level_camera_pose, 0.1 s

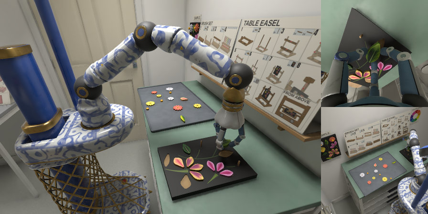R 212 400 425, -1 100 0, 28 1 -96, 34, tips 0 -27 147, 21 11 147, -21 12 146. Base. Camera 470, -3 49 87, 100 6 0
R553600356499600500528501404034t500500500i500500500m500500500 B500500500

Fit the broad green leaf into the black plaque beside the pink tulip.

R555603354500600500523500403018t500503499i499498499m501498500
